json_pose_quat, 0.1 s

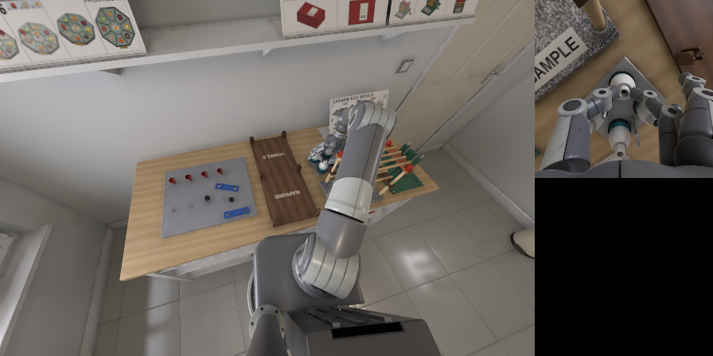R 640 -249 93, -18 16 -97, 47 88 6, 14, tips 0 -19 175, 30 95 176, 0 19 177, -30 98 175. Base. Head -5 57. Camera 7 152 923, 54 -4 -84, -8 -100 0
{"arm": {"position": [0.640, -0.249, 0.093], "rotation": [0.106, -0.238, -0.964, -0.057], "gripper": 0.014, "thumb": [0.000, -0.019, 0.175], "index": [0.030, 0.095, 0.176], "middle": [0.000, 0.019, 0.177], "ring": [-0.030, 0.098, 0.175]}, "base": [0.000, 0.000, 0.000], "head": [-0.081, 0.997]}

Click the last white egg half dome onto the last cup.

{"arm": {"position": [0.639, -0.248, 0.084], "rotation": [0.109, -0.238, -0.964, -0.054], "gripper": 0.000, "thumb": [0.000, -0.009, 0.171], "index": [0.030, 0.096, 0.176], "middle": [0.000, 0.001, 0.171], "ring": [-0.030, 0.098, 0.176]}, "head": [-0.080, 0.997]}
